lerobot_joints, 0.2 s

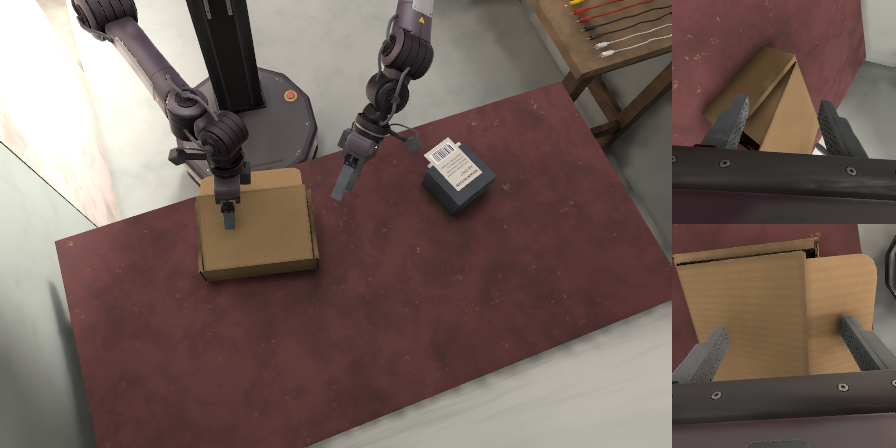R joints 32 -3 -26 65 -20 -90 141, 596 -64 952, 15 -14 -98, -98 12 -17, 104. L joints 44 46 -59 79 -34 -4 145, 642 166 992, 54 -51 -67, 49 -46 74, 64. Torso joints 895. Base. Camera 1054 10 1975, -33 12 -94, 25 97 3
{"right_j1.pos": 31.8, "right_j2.pos": -2.6, "right_j3.pos": -25.7, "right_j4.pos": 64.8, "right_j5.pos": -19.9, "right_j6.pos": -89.7, "right_j7.pos": 141.3, "right_grip.pos": 94, "left_j1.pos": 43.8, "left_j2.pos": 45.5, "left_j3.pos": -59.3, "left_j4.pos": 78.6, "left_j5.pos": -34.0, "left_j6.pos": -4.0, "left_j7.pos": 144.6, "left_grip.pos": 58, "t1.pos": 895.0, "forward.pos": 0.0, "left.pos": 0.0, "turn_left.pos": 0.0}

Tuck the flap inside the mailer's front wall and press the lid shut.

{"right_j1.pos": 26.5, "right_j2.pos": 1.5, "right_j3.pos": -30.7, "right_j4.pos": 74.4, "right_j5.pos": -18.3, "right_j6.pos": -89.0, "right_j7.pos": 144.6, "right_grip.pos": 94, "left_j1.pos": 41.9, "left_j2.pos": 44.1, "left_j3.pos": -59.8, "left_j4.pos": 78.1, "left_j5.pos": -31.6, "left_j6.pos": -4.8, "left_j7.pos": 143.4, "left_grip.pos": 22, "t1.pos": 895.0, "forward.pos": 0.1, "left.pos": -0.1, "turn_left.pos": 0.0}
